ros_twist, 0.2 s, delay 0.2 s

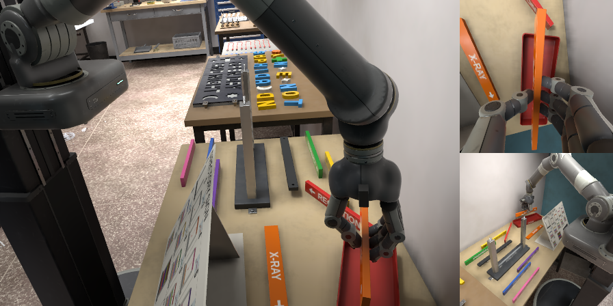R 728 -191 148, 10 -1 -100, 99 -14 10, 6, tips 0 -16 175, 30 13 177, 0 13 177, -30 14 177. Base. Camera 610 -715 623, -19 86 -48, 98 17 -9

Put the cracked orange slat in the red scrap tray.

twist: {linear: {x: 0.019, y: -0.027, z: -0.127}, angular: {x: 0.00, y: 0.00, z: 0.00}}
gripper: {position: 0.000}
thumb: {thumb_x: 0.000, thumb_y: 0.000, thumb_z: 0.000}
index: {index_x: 0.000, index_y: 0.000, index_z: 0.000}
middle: {middle_x: 0.000, middle_y: 0.000, middle_z: 0.000}
ring: {ring_x: 0.000, ring_y: 0.000, ring_z: 0.000}
cmd_vel: {linear: {x: 0.000, y: 0.000}, angular: {z: 0.00}}
